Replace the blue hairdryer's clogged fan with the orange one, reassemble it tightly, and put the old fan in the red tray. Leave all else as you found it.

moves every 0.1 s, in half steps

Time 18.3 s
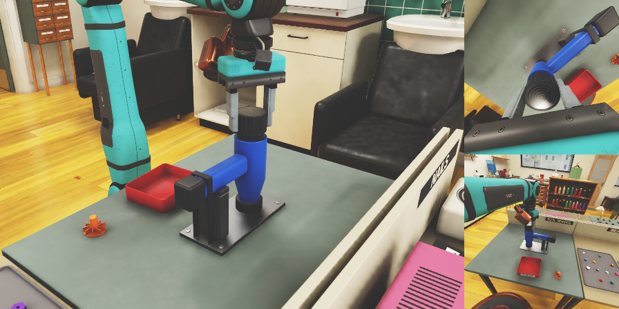C526 R510572435500600500410500456058

R499494502
hold
hold
hold
R497476501
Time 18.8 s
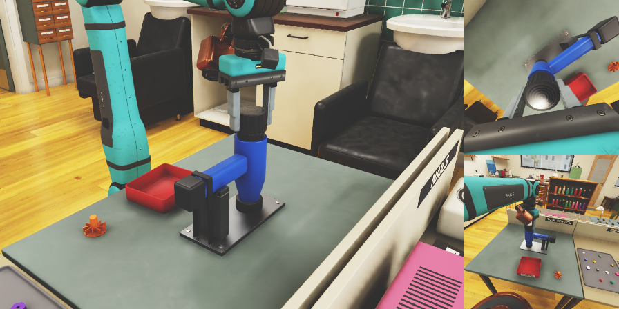C526 R510572435500600500412500452058

R497454501
R498436504
R501436507500504500500
R512452520500524500500
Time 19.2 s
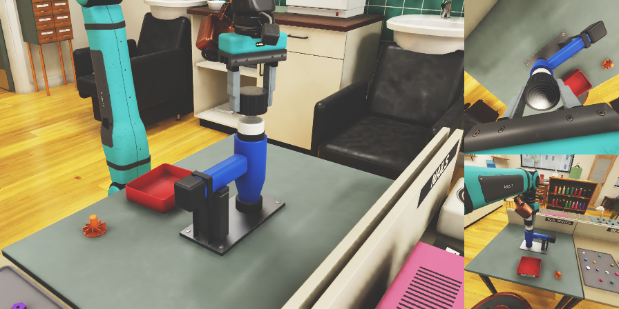C526 R510561436500600500411500454058

R523474537500548500500
R536498558500574500500
R545514573501594498500
R548526578500604498500
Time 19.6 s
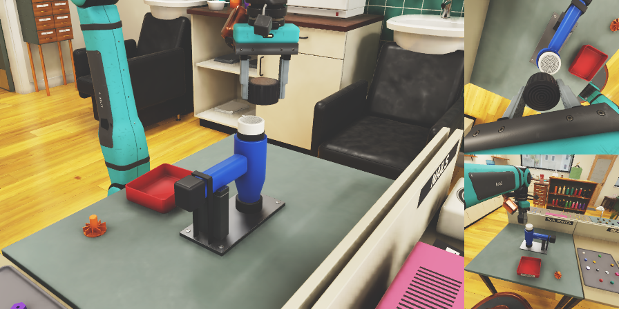C526 R517561446499600500400499499058

R547536577500610498500
R541544567500612498500
R536556559500614498500
R529568548501616497500
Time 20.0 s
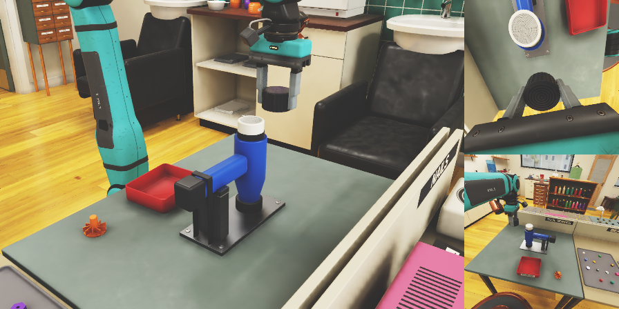C526 R525570457499600499423500564058

R523580540501618497500
R517592528500620497500
R511600520499622497500
R507608514501622498500
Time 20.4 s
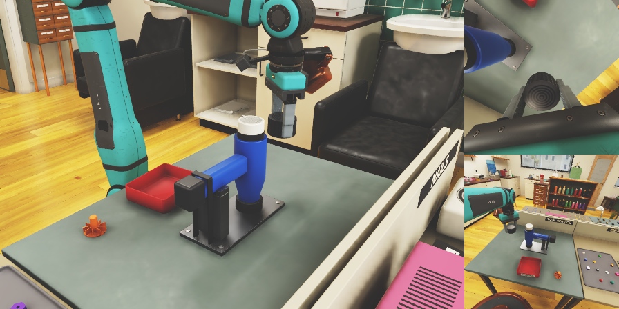C526 R528584462500600500478500597058

R504612511500622498500
R504612508500606500500
R501612506500580500500
R499598504500548500500
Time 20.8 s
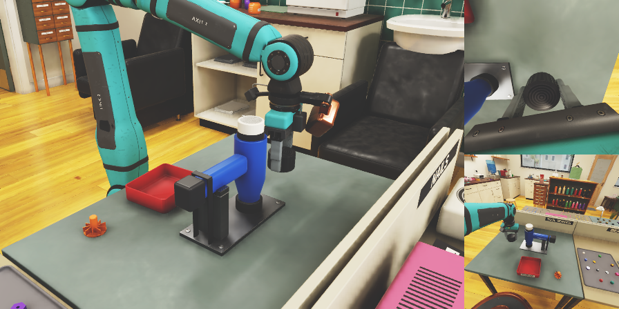C526 R529608463499600500546500589058

R499576503499522498500
R499544503
R498520501
hold
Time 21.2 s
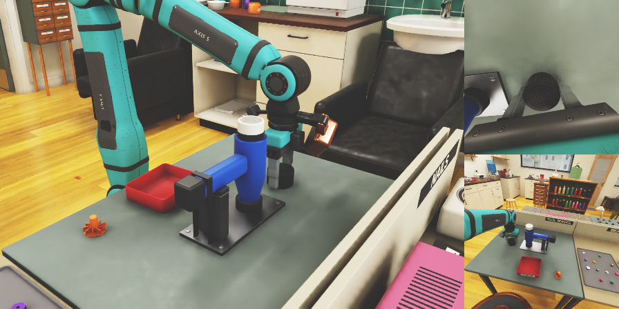C526 R529616464500600500551500586058

R498500501
hold
hold
R498500501500500500519
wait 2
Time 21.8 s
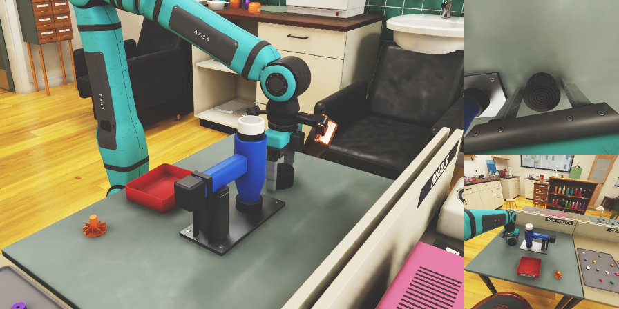C526 R529616464500600500551500586077

hold
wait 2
R500470500
R498440501
R491408501498502497500
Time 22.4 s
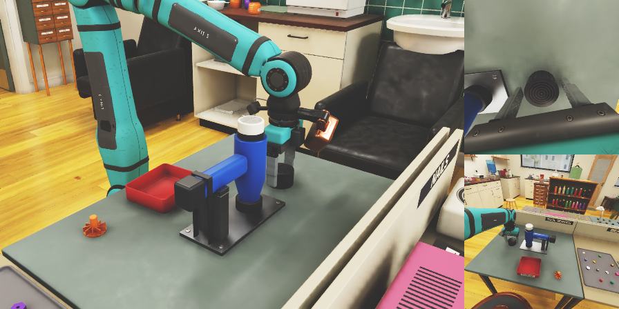C526 R529612464500600500551500586077

R481392500495504491487
R461384497488510484500
R443382494483514475500
R432384486478518471500
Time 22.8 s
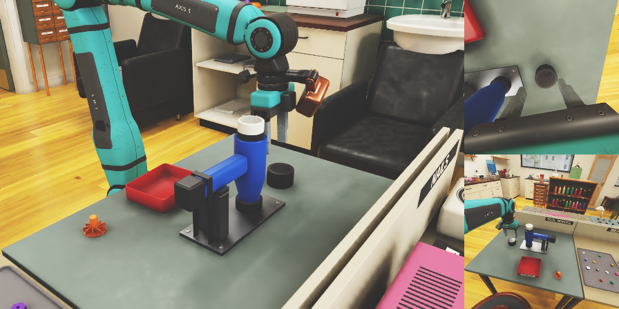C526 R523592463509599494556500583064

R433386479477520467500
R439388461475520468500
R448390442474520469500
R458396421473520471500
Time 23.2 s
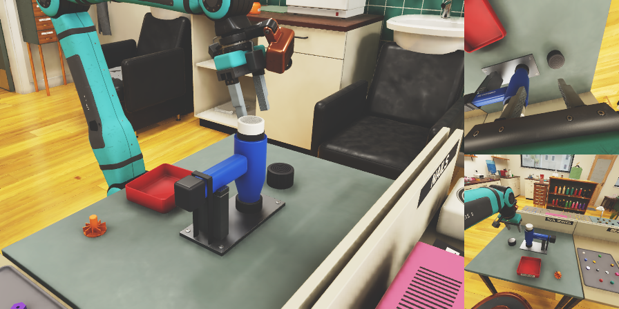C526 R512572457527594478565499576064

R470406408473520474500
R479430412476518479500
R488456425480514483500
R497496447487508489500
